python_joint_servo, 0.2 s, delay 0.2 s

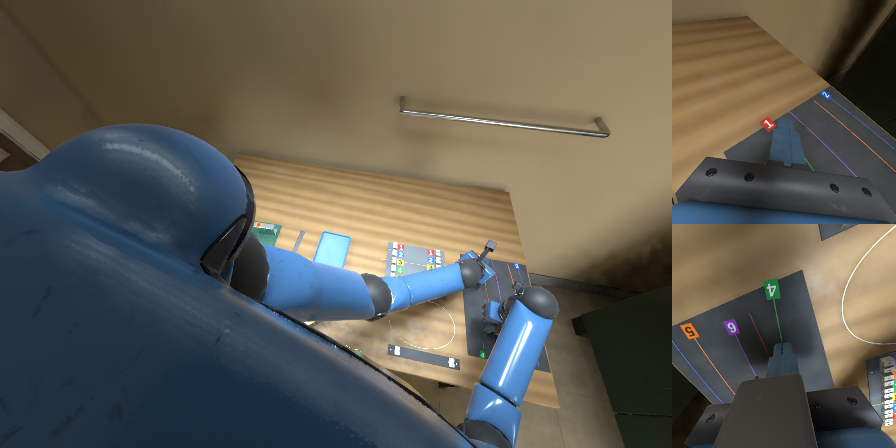R joints -5 12 90 0 -102 166, 505 -178 18, -1 0 -100, -32 95 0, 1. L joints -30 30 46 -29 -25 -145, 701 -86 21, 79 -22 -57, -26 -96 0, 0. Torso joints 655. Base. Camera 84 47 809, 42 37 -83, 66 -75 0
right.servo_j([-0.088, 0.205, 1.576, -0.002, -1.789, 2.899])
right.gripper.move(0.001)
left.servo_j([-0.518, 0.524, 0.799, -0.513, -0.429, -2.524])
left.gripper.move(0.000)
torso.move(0.655)
base.move(0.000, 0.000, 0.000)

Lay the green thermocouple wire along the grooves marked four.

right.servo_j([-0.041, 0.027, 1.806, -0.004, -1.851, 2.877])
right.gripper.move(0.004)
left.servo_j([-0.518, 0.525, 0.796, -0.514, -0.428, -2.522])
